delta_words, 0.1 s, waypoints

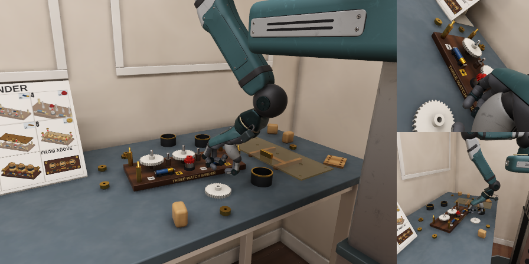R 62 336 691, 0 100 0, -80 0 61, 15, tips 17 26 106, 17 68 108, 6 44 74. Base. Camera 385, 0 31 95, 100 -1 0

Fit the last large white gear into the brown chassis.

R left 10 down 20 near 10 ccw 1 open 1t500499500i500500500m500500500 B500500500
